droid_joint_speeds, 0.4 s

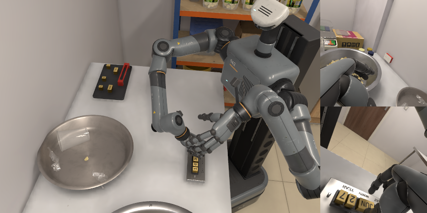R joints 86 31 -98 85 -42 55 91, 381 116 79, -4 3 -100, -71 70 5, 16, tips 17 24 124, 25 69 125, 6 44 74, -13 40 66. L joints 25 67 24 132 -115 96 -80, 479 221 417, 53 -57 -62, -70 -71 6, 96, tips 17 13 122, 29 -106 123, 6 -107 125, -18 -107 121. Torso joints 575. Base. Camera 815 662 1109, -29 -62 -73, -91 41 1

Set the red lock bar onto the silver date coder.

[0.02, 0.20, 0.04, 0.01, -0.02, 0.57, -0.55, 0.75, 0.001, -0.012, 0.000, -0.001, 0.014, 0.000, 0.000, 0.000, 0.000, 0.001, 0.000, 0.002, -0.01, 0.00, 0.01, 0.00, 0.00, 0.00, 0.00, 0.00, 0.000, 0.000, 0.000, 0.000, 0.000, 0.000, 0.000, 0.000, 0.000, 0.000, 0.000, 0.000, 0.000, 0.000, 0.000, 0.000]
